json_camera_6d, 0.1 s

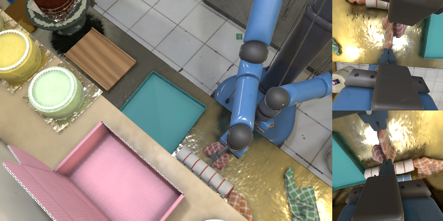R 248 154 1105, 6 33 94, 70 66 -27, 2. L 319 87 1121, -25 58 78, -70 -66 27, 3. Base. Camera 2078, -5 -33 -94
{"right": {"position": [0.248, 0.154, 1.105], "rotation": [0.708, -0.679, 0.192, 0.704, 0.658, -0.269], "gripper": 0.002}, "left": {"position": [0.319, 0.087, 1.121], "rotation": [-0.670, 0.478, -0.568, -0.700, -0.661, 0.270], "gripper": 0.003}, "base": [0.000, 0.000, 0.000]}

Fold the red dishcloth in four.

{"right": {"position": [0.251, 0.158, 1.116], "rotation": [0.702, -0.685, 0.195, 0.710, 0.652, -0.267], "gripper": 0.005}, "left": {"position": [0.321, 0.090, 1.132], "rotation": [-0.664, 0.483, -0.570, -0.707, -0.655, 0.269], "gripper": 0.006}, "base": [0.000, 0.000, 0.000]}
